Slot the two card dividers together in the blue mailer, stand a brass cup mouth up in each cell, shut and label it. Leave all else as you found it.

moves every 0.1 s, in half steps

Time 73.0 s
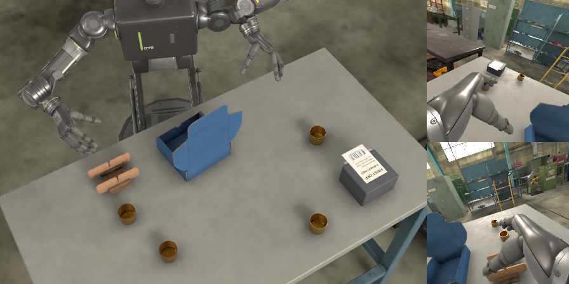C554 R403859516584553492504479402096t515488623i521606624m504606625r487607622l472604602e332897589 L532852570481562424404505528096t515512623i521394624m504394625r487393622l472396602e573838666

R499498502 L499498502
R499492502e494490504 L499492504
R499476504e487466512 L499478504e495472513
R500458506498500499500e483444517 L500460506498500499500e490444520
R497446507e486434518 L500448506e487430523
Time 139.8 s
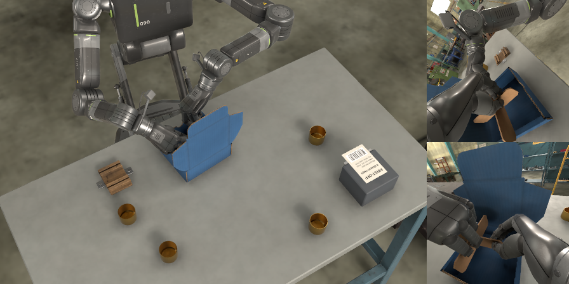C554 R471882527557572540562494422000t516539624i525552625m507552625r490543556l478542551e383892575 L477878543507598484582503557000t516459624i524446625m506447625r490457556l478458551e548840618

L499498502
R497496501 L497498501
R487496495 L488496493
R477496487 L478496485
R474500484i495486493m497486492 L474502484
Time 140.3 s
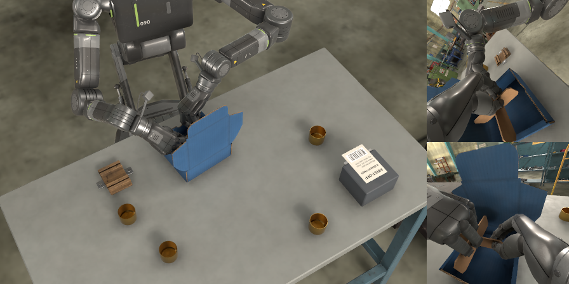C554 R470882526557572540562494422000t516539624i525552625m507552625r490543556l478542551e382891575 L476878542507599485582503557000t516459624i524446625m506447625r490457556l478458551e546840616

R477504487t502522490i496489495m498489494 L478506485
R488504493t500508497i498497498m499496498 L488504493
Rt499500500i499501500m499501500
Rt500499500i500502500m500501500
Rt500499500i500502500m500502500
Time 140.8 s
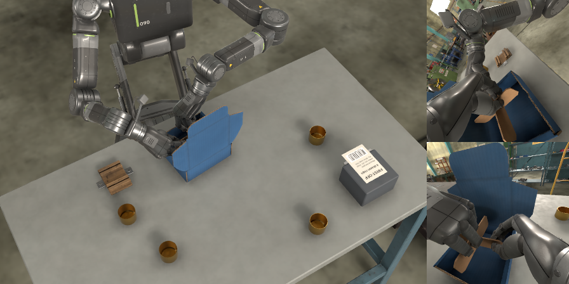C554 R466883523557571540562494422001t516537624i525554625m508553626r490543556l478542551e381891574 L472879539507599485582503557000t516459624i524446625m506447625r490457556l478458551e544840613

Rt500498500i500502500m500502500
Rt500495499i500506500m499507499r500499501l500499501
Rt499494500i500507500m499508500r500498504l500500503
Rt499497500i499505500m499506500r500499503l500499504
Rr500499507l501497504
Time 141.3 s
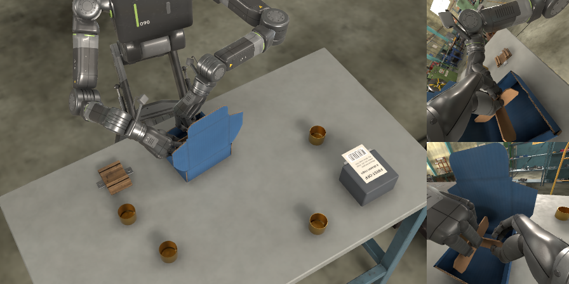C554 R466883523557571540562494422014t515532624i525561625m507561625r490541559l478541554e381891574 L472879539507599485582503557000t516459624i524446625m506447625r490457556l478458551e544840613

Rt500500501i499501501l501498504
Rl501499504
R499496502t500497500i500504500m500503500r500500502l501500502
R493488497t500497500l500500502
R484478492i500503500r500500501 L499500502
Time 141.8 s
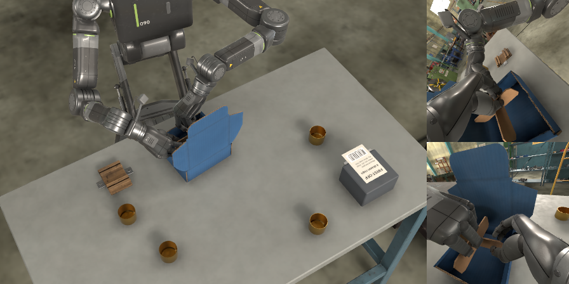C554 R466882523557571540562494422020t515530624i524564625m507564625r490540565l479539559e380891574 L472879539507599485582503557000t516459624i524446625m506447625r490457556l478458551e544840613

R476466484 L502516501500502500500t502472486
R470462482t500498500i500501500m499502500 L504534500501504503500
R457472479 L504544500501504503500
R441488475t500498500i500501500m500502500 L504544500501504503500
R432494471t500493500i500507500m500507500 L502542501502502501500e498518499
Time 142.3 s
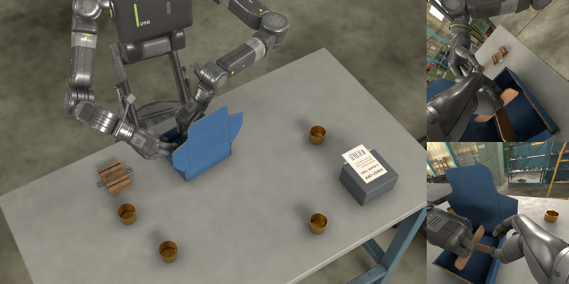C554 R456876517557572540562494422024t515527624i524566625m506567625r490540566l478539560e376886571 L473887538505599486584504555000t516459624i524446625m506447625r490457556l478458551e544846614

R431494469t500488500i500512500m500512500 L499540502504500501500e496516499
R432492470t500484500i500516500m500516500 L499534502503500503500e496518499
R435492468 L501530503505500504500
R444494474 L504526501505500504500
R458494482 L502520501505500504500t501479491i497512495m499511495
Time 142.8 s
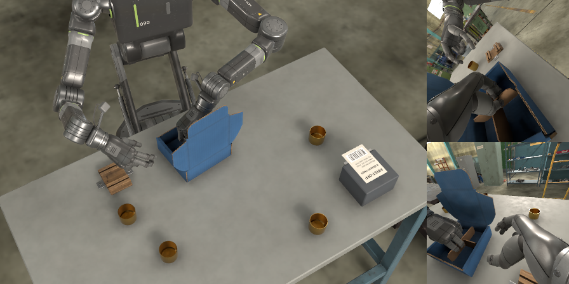C554 R440875509557571540562494422058t515511625i524583626m506584625r490540566l478539560e369882569 L473896538503599489584503555000t516459624i524446625m506447625r490457556l478458551e543850614

R476496489 L501512503503500503500t500493497i499504498m500504498
L501504503t500501500i500499500m500499500
Lt500501500i500499500
Lt500501500i500498500m500498500
Lt500502500i500498500m500498500
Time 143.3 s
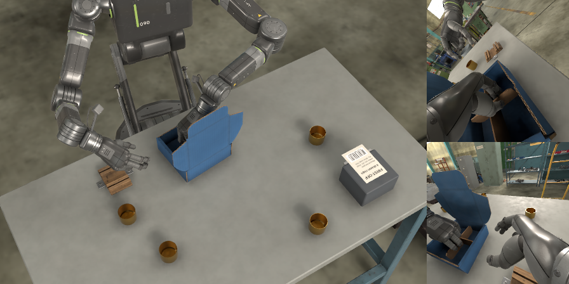C554 R435874507557571540562494422059t515510624i524584625m506584625r490540566l478539560e368881569 L473898538501600491584504555002t515461624i524444625m506445625r490457556l478458551e543851614

Lt500505500i500494500m500494500r500501501l500501501
Lt500506500i500495500r501503503l500500503
Li500497500r500502506l500501504
Lr500501504l501503504
Lr500500503l501502504
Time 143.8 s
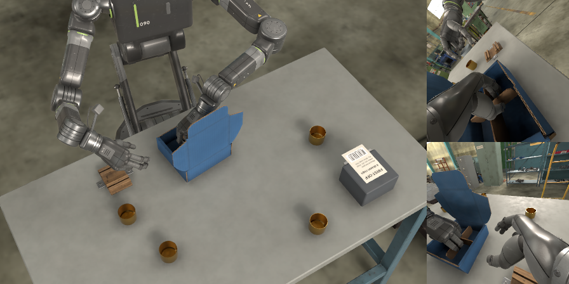C554 R435874507557571540562494422059t515510624i524584625m506584625r490540566l478539560e368881569 L473899538501600491584504555014t515467624i524438625m506439625r490460561l478460555e543851614

L501496503r500500502l501501504
L501494503r500500502
L501490503r500500502
L501484503r500500502
L501468503r500500502
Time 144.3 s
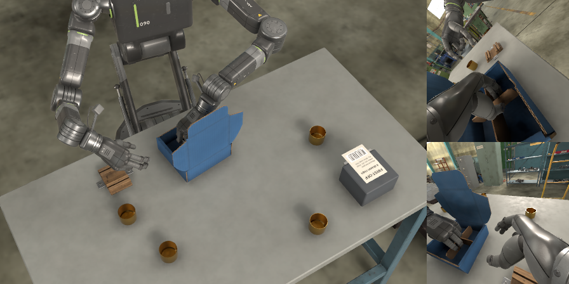C554 R435874507557571540562494422059t515510624i524584625m506584625r490540566l478539560e368881569 L473897538501600491584504555014t515468624i524438625m506439625r490460564l479461559e543850614

L502454501
L507458494
L513472484t500498500i500502500m500502500
L518486477t500496500i500504500m500504500
L520496476i500504500m500504500
